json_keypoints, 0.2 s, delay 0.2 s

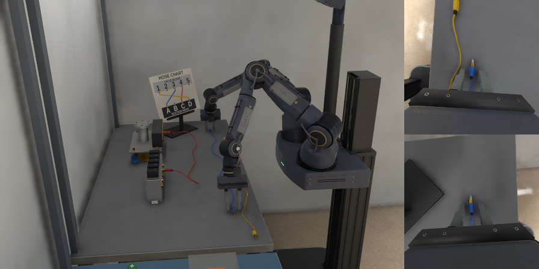R 449 -552 872, 1 -34 -94, -100 -3 0, 32. L 421 290 871, -1 35 -94, 100 4 1, 32. Base. Camera 590 1620 1715, -4 -93 -38, -100 5 -3
{"right": {"points": [448.2, -510.8, 984.3, 475.1, -550.9, 871.5, 423.3, -552.4, 871.6]}, "left": {"points": [422.2, 248.6, 983.5, 447.3, 291.0, 871.0, 395.5, 289.1, 870.7]}, "base": [0.0, 0.0, 0.000]}

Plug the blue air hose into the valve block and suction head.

{"right": {"points": [448.2, -512.9, 980.3, 475.2, -553.1, 867.5, 423.5, -554.6, 867.5]}, "left": {"points": [422.1, 249.6, 978.8, 446.9, 292.0, 866.3, 395.2, 290.1, 866.1]}, "base": [-0.2, 0.0, 0.000]}
